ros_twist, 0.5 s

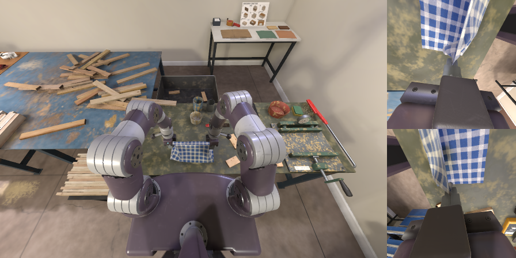R 378 -123 898, -16 0 -99, 99 2 -16, 4. L 384 153 898, -14 0 -99, -99 -1 14, 2. Base. Head 0 57. Camera 13 0 1693, 54 0 -84, 0 -100 0

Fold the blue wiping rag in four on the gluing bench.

right_twist: {linear: {x: 0.081, y: -0.002, z: -0.061}, angular: {x: 0.00, y: 0.21, z: 0.00}}
right_gripper: {position: 0.000}
left_twist: {linear: {x: 0.081, y: -0.003, z: -0.061}, angular: {x: -0.01, y: 0.22, z: 0.00}}
left_gripper: {position: 0.001}
cmd_vel: {linear: {x: 0.000, y: 0.000}, angular: {z: 0.000}}
head: {pan: 0.00, tilt: 0.00}
